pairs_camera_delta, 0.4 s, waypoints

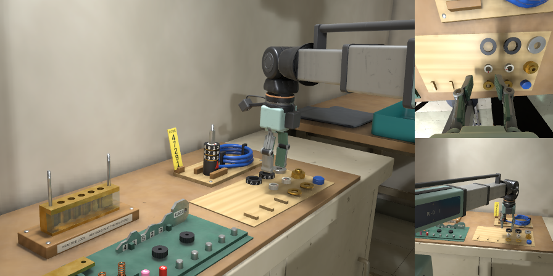R 152 57 1104, -4 96 27, 64 -18 75, 45. Base. Camera 412, 4 -96 -27

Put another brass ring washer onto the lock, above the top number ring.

position x=+45 y=+34 z=-16 rotation rx=-0.2 ry=+0.8 rz=-0.3
